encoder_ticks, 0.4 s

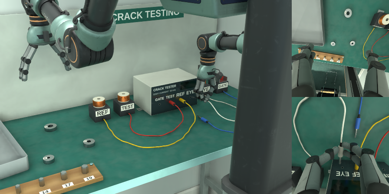R joints 6 21 74 21 -81 -94, 434 -396 71, -1 0 -100, 4 100 0, 7, tips 0 -12 143, 12 12 145, -12 13 145. L joints 31 -3 81 -3 -112 91, 568 214 279, 0 0 -100, 0 -100 0, 126, tips 0 75 145, 12 -74 147, -12 -74 147. Torso joints 930. Base. Camera -446 597 616, 73 -57 -38, -61 -79 0
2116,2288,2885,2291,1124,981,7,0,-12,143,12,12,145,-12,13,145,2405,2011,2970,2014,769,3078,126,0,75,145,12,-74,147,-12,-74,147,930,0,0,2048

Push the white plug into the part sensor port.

2185,2255,2776,2260,1155,956,0,0,-2,139,12,4,142,-12,4,142,2403,2011,2974,2014,768,3078,126,0,75,145,12,-74,147,-12,-74,147,930,0,0,2048
